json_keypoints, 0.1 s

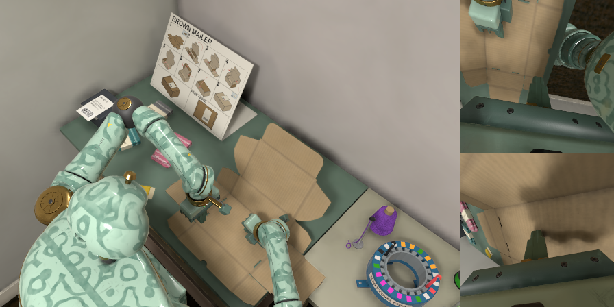R 481 -19 15, 13 58 -81, 6 -82 -57, 0. L 335 45 203, 0 1 -100, -100 3 0, 0. Base. Camera -30 -419 1258, 45 43 -79, 69 -72 0
{"right": {"points": [464.8, -88.1, 112.3, 480.4, -10.9, 21.2, 481.6, -27.3, 9.8]}, "left": {"points": [334.5, 43.1, 322.8, 324.9, 45.0, 202.8, 344.9, 44.5, 202.9]}, "base": [0.0, 0.0, 0.000]}

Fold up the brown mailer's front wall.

{"right": {"points": [465.1, -87.6, 100.3, 480.0, -11.5, 8.1, 481.1, -28.0, -3.1]}, "left": {"points": [305.2, 42.5, 268.5, 291.0, 44.4, 149.0, 310.9, 43.9, 148.3]}}
